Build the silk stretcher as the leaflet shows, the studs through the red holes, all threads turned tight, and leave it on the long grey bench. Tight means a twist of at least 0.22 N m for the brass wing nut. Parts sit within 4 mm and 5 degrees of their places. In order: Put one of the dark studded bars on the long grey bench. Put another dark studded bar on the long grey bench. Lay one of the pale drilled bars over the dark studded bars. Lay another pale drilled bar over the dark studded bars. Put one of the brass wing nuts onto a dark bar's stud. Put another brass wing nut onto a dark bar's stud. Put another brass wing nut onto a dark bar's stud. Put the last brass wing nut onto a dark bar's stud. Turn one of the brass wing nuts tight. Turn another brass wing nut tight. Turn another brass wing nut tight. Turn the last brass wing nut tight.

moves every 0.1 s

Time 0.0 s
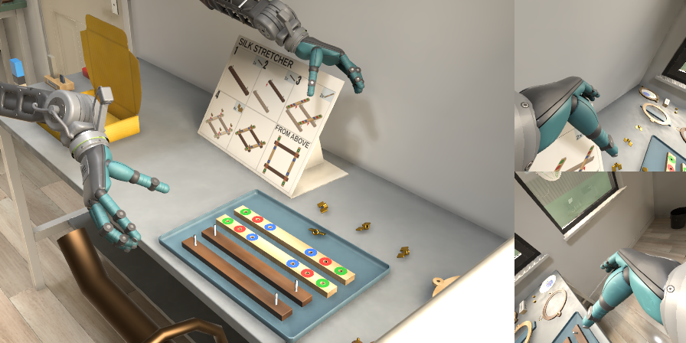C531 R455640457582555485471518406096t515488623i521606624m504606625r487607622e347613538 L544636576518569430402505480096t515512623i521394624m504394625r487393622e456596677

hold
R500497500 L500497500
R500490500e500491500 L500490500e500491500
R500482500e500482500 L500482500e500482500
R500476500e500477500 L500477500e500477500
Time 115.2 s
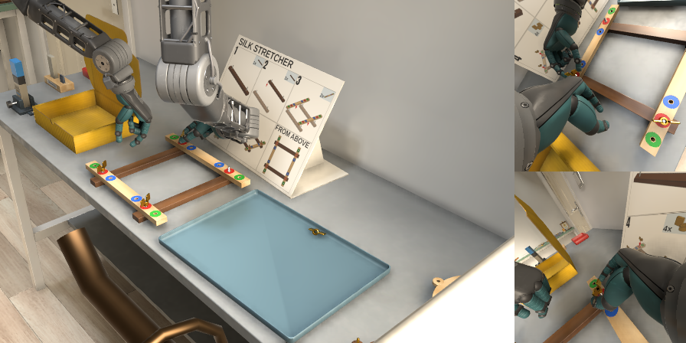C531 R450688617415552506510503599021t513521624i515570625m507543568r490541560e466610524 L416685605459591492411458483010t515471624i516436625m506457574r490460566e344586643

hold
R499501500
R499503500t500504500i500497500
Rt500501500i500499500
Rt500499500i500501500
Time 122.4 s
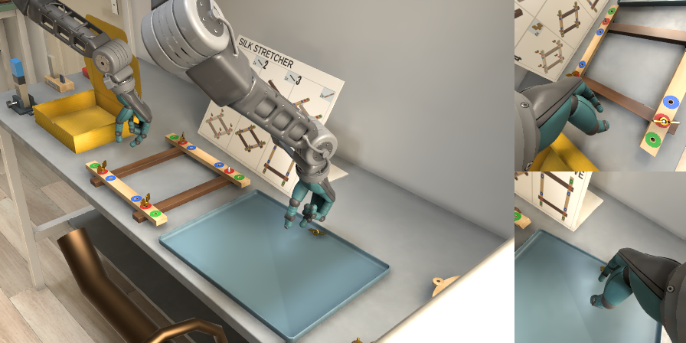C531 R520687515456589484565543562020t515523625i515571625m506543574r490540566e473570470 L416685605459591492411458483010t515471624i516436625m506457574r490460566e344586643

R507496503507492510500
R505496504508490500500
R502496503509489489500
R501496503510489480500
R500497502509491476500
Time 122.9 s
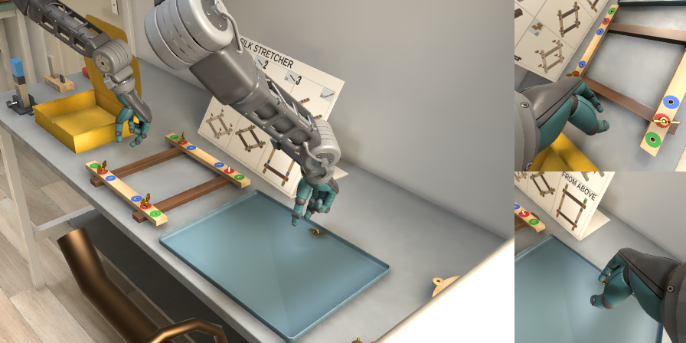C531 R522685517472596491556524579020t515523625i515571625m506543574r490540566e474568469 L416685605459591492411458483010t515471624i516436625m506457574r490460566e344586643

R499500502508493477500
R499502501507494480500
R500503499506495484500
R500506499503497491500
R501508500501499496500
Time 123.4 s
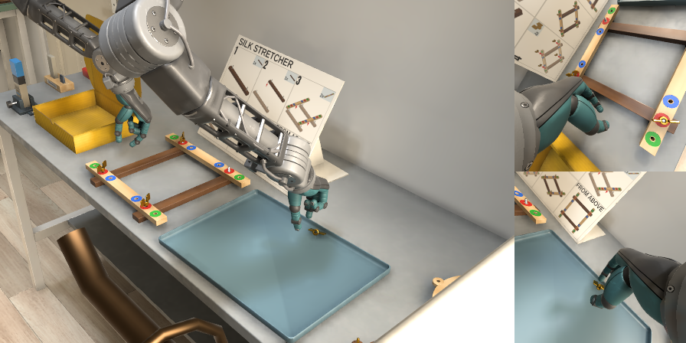C531 R523686518499600500553501585020t515523625i515571625m506543574r490540566e457573472 L415685605458591492411458483010t515471624i516436625m506457574r490460566e344586643

R502505501
R500502500
hold
hold
R500493500
R500486500500498500500
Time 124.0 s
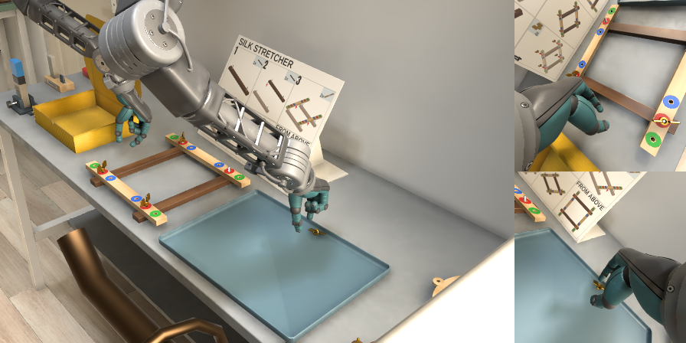C531 R523688518500600500553500585020t515523625i515571625m506543574r490540566e456574473 L416685605459591492411458483010t515471624i516436625m506457574r490460566e344586643

R504488499498494501500
R509494501496489502500
R515499503491482505500
R517503503485478507500
R516504502481480506500
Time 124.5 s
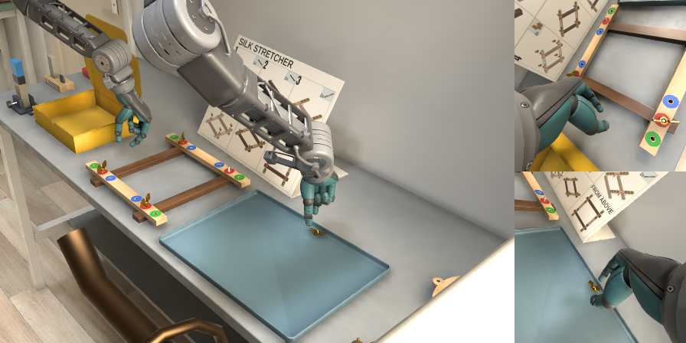C531 R527684518496599490534511593020t515523625i515571625m506543574r490540566e474568469 L415685605459591492411458483010t515471624i516436625m506457574r490460566e344586643

R511505501482485505500
R505506501488492503500
R502507501495497501500
R499506500
hold
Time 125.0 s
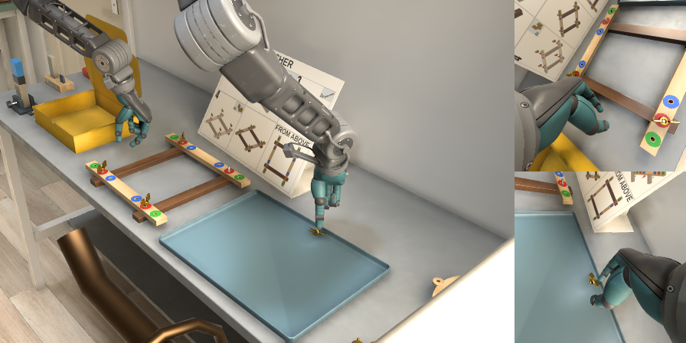C531 R531687517495594468515533593020t515523625i515571625m506543574r490540566e485570471 L416685605459591492411458483010t515471624i516436625m506457574r490460566e344586643

hold
hold
R500502500
R499505500
R498507500
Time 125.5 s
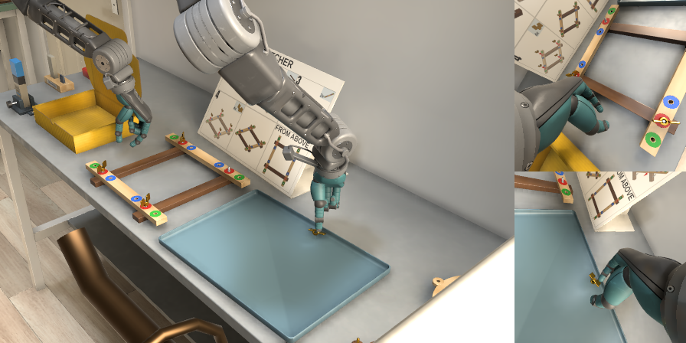C531 R531689517494595468515532593020t515523625i515571625m506543574r490540566e484571472 L416685605459591492411458483010t515471624i516436625m506457574r490460566e344586643

R498507500
R500507499
R500506500
R500503500
hold
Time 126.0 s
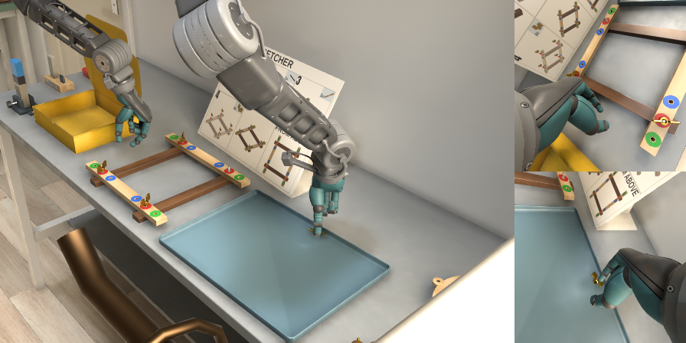C531 R531691517495595468515532593020t515523625i515571625m506543574r490540566e484573473 L416685605459591492411458483010t515471624i516436625m506457574r490460566e344586643

hold
hold
hold
Ri500499500
R500501500
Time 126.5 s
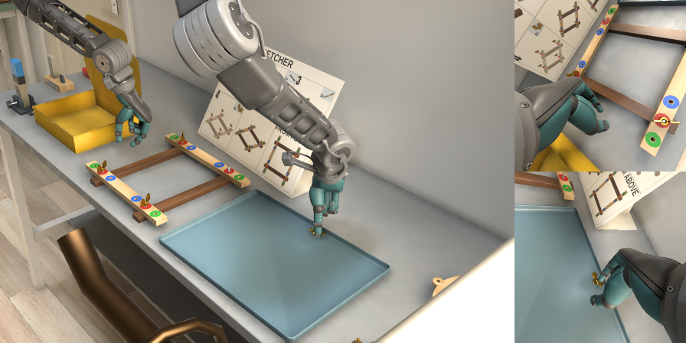C531 R531691517495595468515532593019t515523625i515571625m506543574r490540566e484573473 L416685605459591492411458483010t515471624i516436625m506457574r490460566e344586643

hold
R500502500
R499502499i500501500
R494501497
R489501494
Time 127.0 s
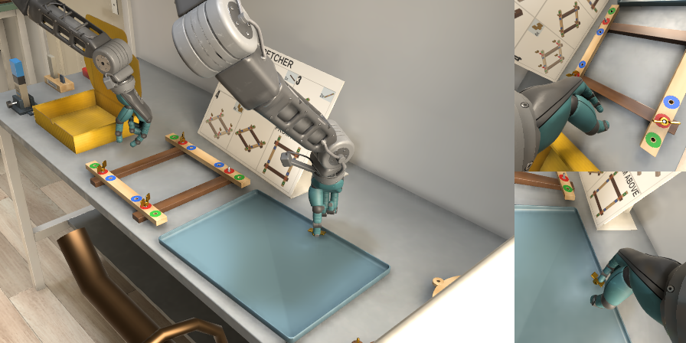C531 R530691517495595468515532593019t515523625i515569625m506543574r490540566e483573473 L416685605459591492411458483010t515471624i516436625m506457574r490460566e344586643

R486502493i500502501
R487502494
R488502494
R488501495500500500500
R491500496
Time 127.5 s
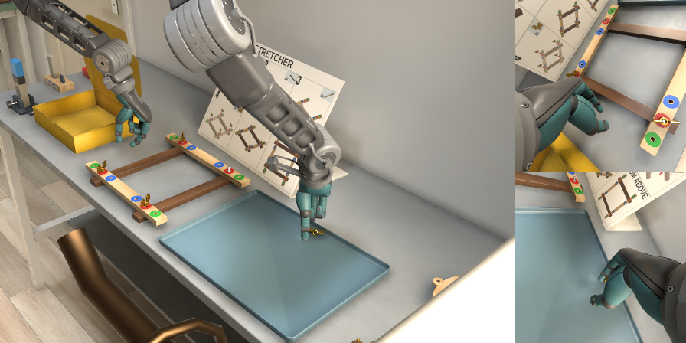C531 R523692514495595468515532593020t515523625i515571626m506543574r490540566e481570471 L416685605459591492411458483010t515471624i516436625m506457574r490460566e344586643

R493500496
R495501498
R496502499
hold
hold
hold
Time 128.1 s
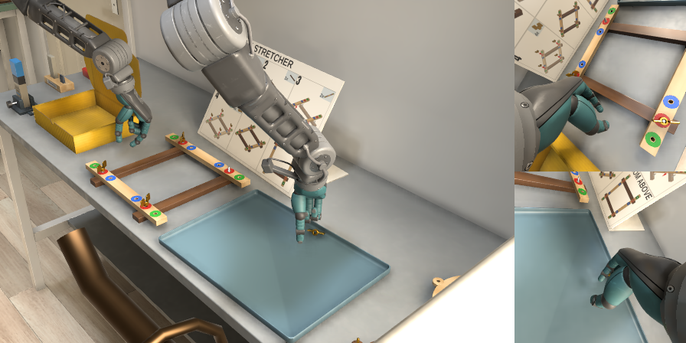C531 R521692513495595468515532593020t515523625i515571626m506543574r490540566e480569470 L416685605459591492411458483010t515471624i516436625m506457574r490460566e344586643

R500492500
R501485501501502500500
R502485502505506499500
R502489504510511498500
R501492506515516496500
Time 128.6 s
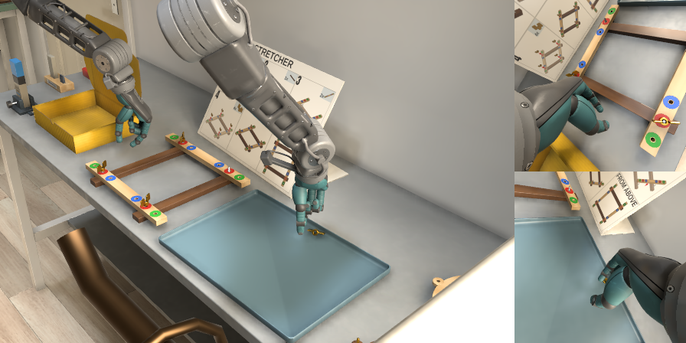C531 R522687514494597476524525594020t515523625i515571626m506543574r490540566e478564467 L416685605459591492411458483010t515471624i516436625m506457574r490460566e344586643

R502493507518519494500
R502497505515518493500
R501502504511513494500
R502506503506507497500
R502508502
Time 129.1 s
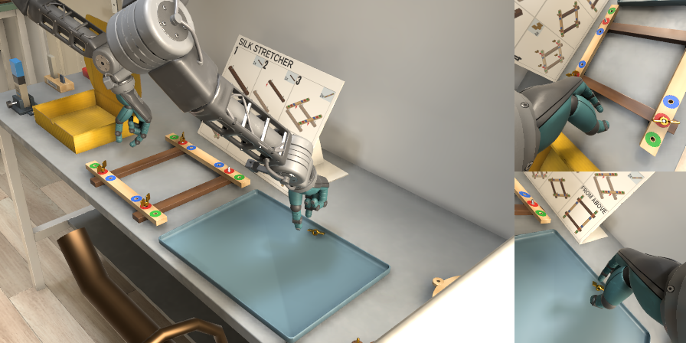C531 R523686518500600500549500587020t515523625i515571626m506543574r490540566e460572471 L415685605458591492411458483010t515471624i516436625m506457574r490460566e344586643

R501506500
hold
hold
hold
R500495500
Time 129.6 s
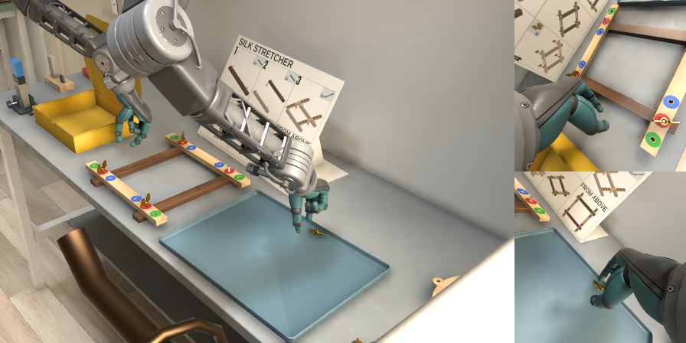C531 R523688518500600500549500587020t515523625i515571626m506543574r490540566e460573472 L416685605459591492411458483010t515471624i516436625m506457574r490460566e344586643

R500490500
R502490500498502501500
R503493501496504502500
R504495502495505503500
R504497502494505504500e531484493
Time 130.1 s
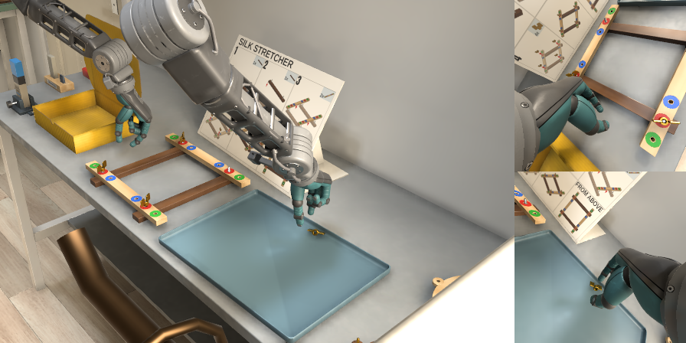C531 R524684518498600496552505585020t515523625i515571626m506543574r490540566e469565467 L416685605459591492411458483010t515471624i516436625m506457574r490460566e344586643

R506499502493506506500e509501501
R507501503492508507500e488517508
R507503502491509507500e482524511
R508503501491509506500e487523512
R508503501492508505500
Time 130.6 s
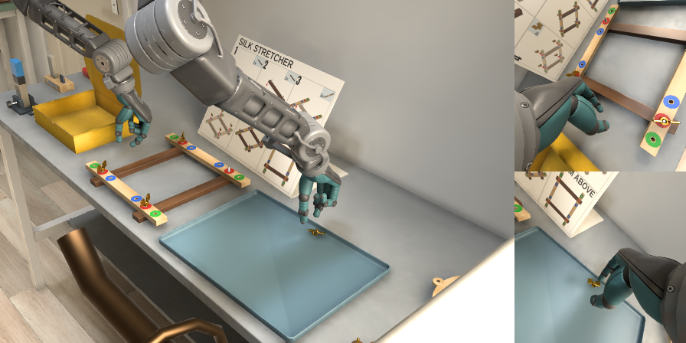C531 R527684518484597482562524574020t515523625i515571626m506543574r490540566e467572470 L416685605459591492411458483010t515471624i516436625m506457574r490460566e344586643

R506504501494506505500
R503506500496504504500
R501507500
R499505500
hold
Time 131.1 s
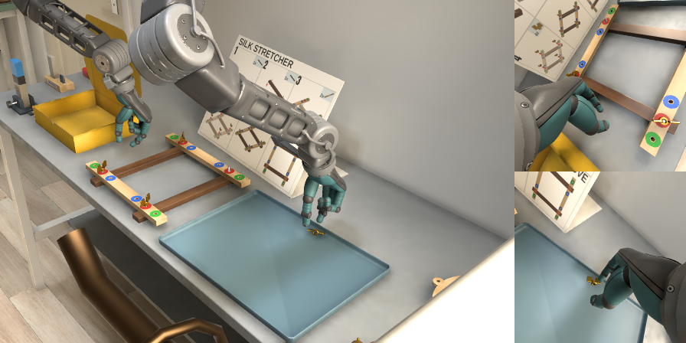C531 R528687518478595477565532568020t515523625i515571626m506543574r490540566e467577474 L416685605459591492411458483010t515471624i516436625m506457574r490460566e344586643

R500500500
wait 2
R499502500
R499505500
R498507500500499500500
R499508500
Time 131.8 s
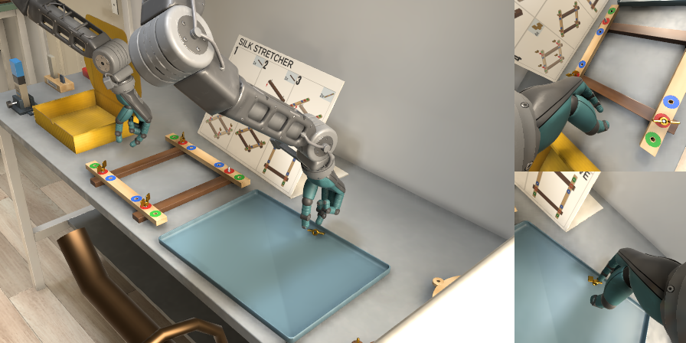C531 R528689518478595477565532569020t515523625i515571626m506543574r490540566e467578474 L416685605459591492411458483010t515471624i516436625m506457574r490460566e344586643

R499508500
R500507500
R500504499499500500500
R500501500
hold
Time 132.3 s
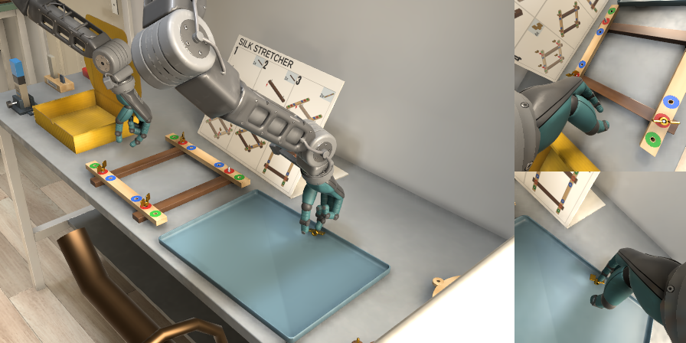C531 R528692518478595476565533569020t515523625i515571626m506543574r490540566e467579475 L416685605459591492411458483010t515471624i516436625m506457574r490460566e344586643

hold
hold
hold
hold
R500501500
hold
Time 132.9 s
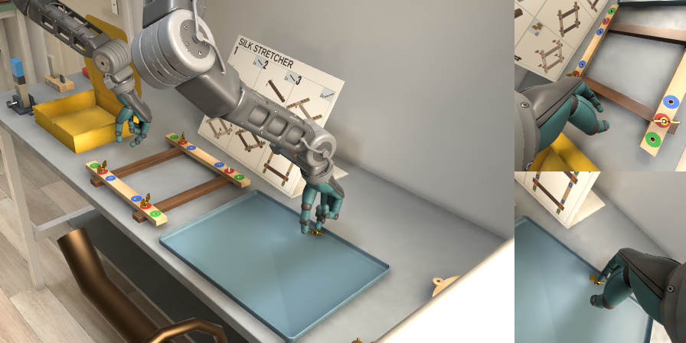C531 R528692518478595476565533569020t515523625i515571626m506543574r490540566e467579475 L416685605459591492411458483010t515471624i516436625m506457574r490460566e344586643

R500502500
R499502500i500499499
R495502497
R489501494
R486501493i499501500
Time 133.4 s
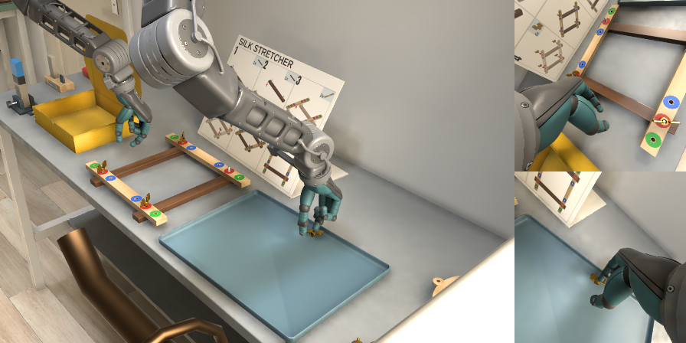C531 R527692518478595476565532569019t515523625i516569625m506543574r490540566e466579475 L416685605459591492411458483010t515471624i516436625m506457574r490460566e344586643

R487502494
R488502494
R488502494
R489502495i500501501
R491502495
